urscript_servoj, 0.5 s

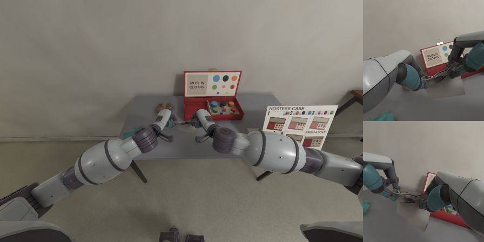R joints 54 54 -75 130 -13 -55 99, 597 -65 209, 47 39 -79, 86 0 51, 0, tips 21 46 155, 24 68 156, 9 55 79. L joints 34 44 -51 129 -7 -55 79, 597 42 207, 46 -39 -80, -87 -1 -50, 0, tips 20 -44 155, 25 -64 155, 9 -55 81. Torso joints 554. Base. Head 0 48. Camera 125 1 733, 67 0 -74, 0 -100 0
servoj([0.9359, 0.9503, -1.3039, 2.2635, -0.2266, -0.9566, 1.7265]) # right
rq_move(255) # right
set_thumb([0.021, 0.046, 0.155]) # right
set_index([0.024, 0.068, 0.156]) # right
set_middle([0.009, 0.055, 0.079]) # right
servoj([0.5919, 0.7731, -0.8960, 2.2530, -0.1261, -0.9533, 1.3725]) # left
rq_move(255) # left
set_thumb([0.020, -0.044, 0.155]) # left
set_index([0.025, -0.064, 0.155]) # left
set_middle([0.009, -0.055, 0.081]) # left
set_torso([0.554])
set_base([0.000, 0.000, 0.0000])
set_head([0.0004, 0.8365])

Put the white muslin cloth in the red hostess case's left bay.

servoj([0.9359, 0.9497, -1.3045, 2.2696, -0.2275, -0.9634, 1.7235]) # right
set_thumb([0.022, 0.063, 0.149]) # right
set_index([0.027, 0.051, 0.150]) # right
servoj([0.5878, 0.7788, -0.8933, 2.2584, -0.1279, -0.9512, 1.3758]) # left
set_thumb([0.022, -0.059, 0.151]) # left
set_index([0.027, -0.055, 0.152]) # left
set_base([0.052, -0.054, -0.0002])
set_head([0.0020, 0.8364])
